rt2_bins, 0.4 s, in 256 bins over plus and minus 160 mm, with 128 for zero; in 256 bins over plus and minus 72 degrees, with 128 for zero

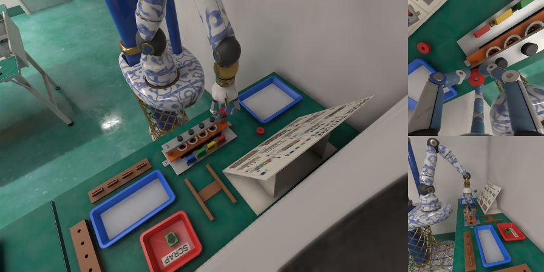R 392 93 117, -1 0 -100, -88 -48 1, 24, tips 0 -19 145, 20 2 144, -12 16 145. Base. Camera 746 -204 678, -46 26 -85, 57 82 -5

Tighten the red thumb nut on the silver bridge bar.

0 128 128 128 128 128 128 239 128 126 129 131 128 130 126 131 130 128 128 128
